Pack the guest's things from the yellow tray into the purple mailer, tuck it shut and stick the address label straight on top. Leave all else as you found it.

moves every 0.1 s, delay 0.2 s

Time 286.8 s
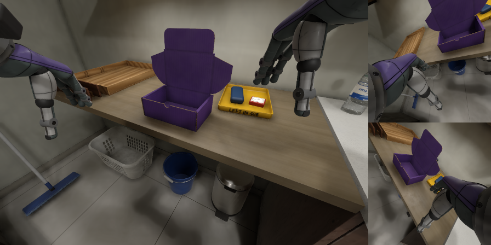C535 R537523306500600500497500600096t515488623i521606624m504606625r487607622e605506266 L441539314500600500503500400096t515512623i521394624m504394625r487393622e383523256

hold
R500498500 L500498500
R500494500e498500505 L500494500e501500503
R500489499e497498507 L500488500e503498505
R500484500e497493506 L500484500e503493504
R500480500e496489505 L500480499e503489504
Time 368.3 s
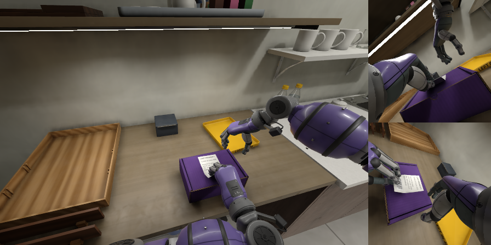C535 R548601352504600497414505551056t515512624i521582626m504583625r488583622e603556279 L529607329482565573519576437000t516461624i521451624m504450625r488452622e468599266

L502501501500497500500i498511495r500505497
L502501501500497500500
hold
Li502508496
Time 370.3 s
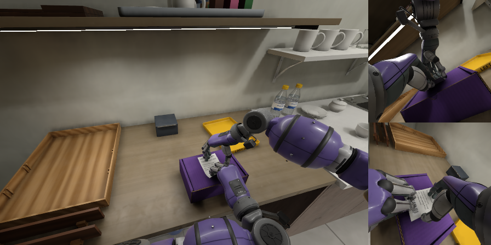C535 R529610344500599488415506552055t515512624i521582626m504582625r488583622e598562282 L530607330478565572522576438000t516461624i522451625m504450625r487453621e472598266

Lt500501500i499499500m500499500r500499500
Rm500502501 Lt500501500i501498500m500498500r500498500
Lt500501500i501497500m500498500r500498500
Lt500502500i500497500m500497500r500497500
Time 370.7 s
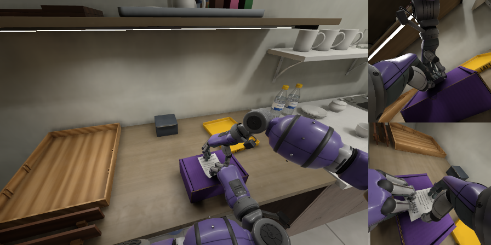C535 R529610344500599488415506552055t515511624i521582626m504581625r488583622e598562282 L530607330477565572522576438000t516462625i521451625m504450625r487452622e472598266

Lt500506500i500493500m500493500r500493500
Rm499503501 Lt499509499i500491500m500491500r500487501
Lt499509499i500492500r500489500
Lr501493500
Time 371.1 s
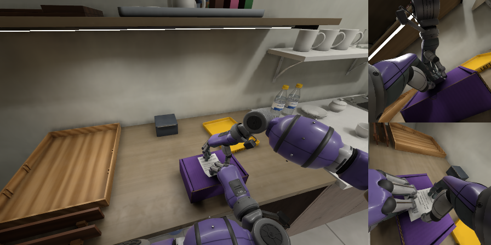C535 R529610344500599488415506552055t515511624i521582626m504581625r488583622e598562282 L530607330477565572522576438003t516465625i521447625m504446625r487449621e472598266

Lt499504500i499497501
L501499499
Rm500504501
Lt499500500
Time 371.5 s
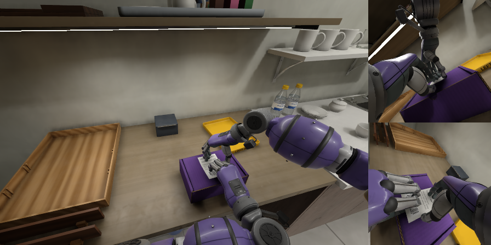C535 R529610344500599488415506552055t515511624i521582626m504581625r488583622e598562281 L530607330477565572522576439018t515472624i521439625m504439625r487438622e472598266

hold
Lt500498501
Rm499504502 L501500497t500495501
L502500493
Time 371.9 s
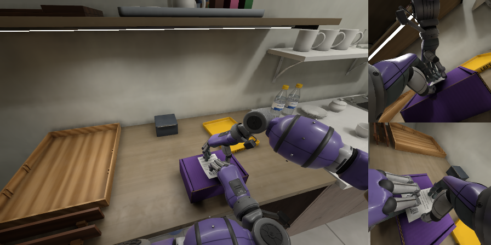C535 R529610344500599488415506552056t515511624i521582626m504582625r488583622e598562282 L530607330477565572522576439020t515473624i521438626m504439625r488438622e472598266

L503499490499500499500
Rm500505501 L501497488498500499500
L488493484495500499500
L474490483492501498500
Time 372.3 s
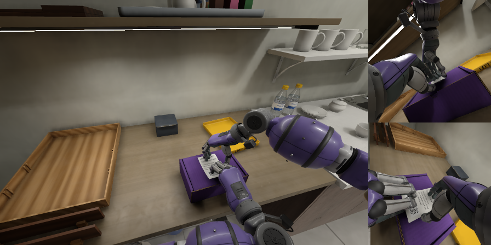C535 R529610344500599488415506552055t515511624i521582626m504582626r488583622e598562282 L531607327478566572523575438015t515469625i521438626m504439625r488438622e472599265

L462487485490501497500e466508500
L455485489488501496500e464509495
L452485493487500496500e469514481
L449485495487500497500e476516470
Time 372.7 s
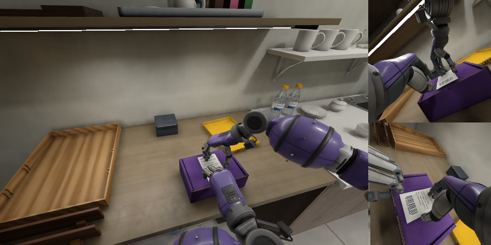C535 R529610344500599488415506552056t515511624i521582626m504582625r488583622e598562282 L521603320481574564524567430015t515468625i521438626m504439625r488438622e463602264

Rm499505501 L446484496488499497500e479512474
Rm499505501 L449485496489499497500
L459488497491500498500
L473491499494500499500
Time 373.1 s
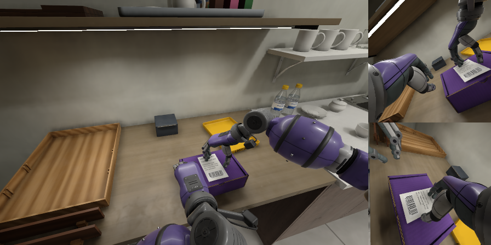C535 R529610344500599488415506552056t515511624i521582626m504582625r488583622e598562282 L499597316486586549527551418015t515468625i521438626m504439625r488438622e451608254

L486495500496499499500
Rm500506501 L496498500
hold
hold
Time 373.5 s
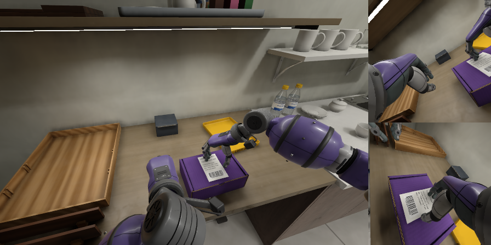C535 R529610344500599488415506552056t515511624i521582626m504582625r488583622e598562282 L486593315489591539528541413015t515468625i521438626m504439625r488438622e445608253

hold
hold
L500501502
hold
hold
